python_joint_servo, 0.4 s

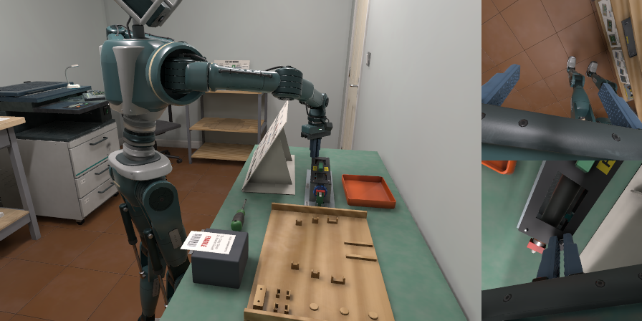R joints 85 42 -105 66 -86 71 122, 560 -328 93, 0 -1 -100, -99 14 0, 7. L joints -31 114 31 121 107 -79 41, 367 328 270, 0 0 -100, 0 -100 0, 110. Torso joints 510. Base. Camera -431 -1116 532, 58 74 -35, 78 -62 -1
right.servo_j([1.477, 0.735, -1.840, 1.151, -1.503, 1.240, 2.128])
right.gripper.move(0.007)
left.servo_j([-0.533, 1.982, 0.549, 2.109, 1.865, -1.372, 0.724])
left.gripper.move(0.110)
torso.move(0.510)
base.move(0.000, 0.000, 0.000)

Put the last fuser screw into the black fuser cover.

right.servo_j([1.471, 0.737, -1.835, 1.151, -1.505, 1.235, 2.901])
right.gripper.move(0.000)
left.servo_j([-0.535, 1.984, 0.550, 2.108, 1.866, -1.371, 0.724])
